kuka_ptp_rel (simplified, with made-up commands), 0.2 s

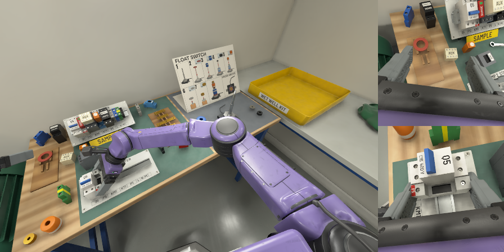R joints 87 -3 76 67 115 50 -67, 453 236 38, -18 68 -71, 97 26 0, 87. L joints 124 101 64 115 68 58 -11, 532 445 181, 75 -15 -64, -20 -98 0, 94. Torso joints 721. Base. Camera 124 -24 588, 67 -19 -72, -28 -96 0

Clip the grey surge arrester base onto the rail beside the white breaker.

R: PTP_REL {A1 0.00, A2 0.00, A3 0.03, A4 -0.04, A5 0.00, A6 0.06, A7 -0.04}
R: GRIP(77.1)
L: PTP_REL {A1 0.01, A2 -0.06, A3 0.01, A4 -0.04, A5 0.02, A6 0.02, A7 0.01}
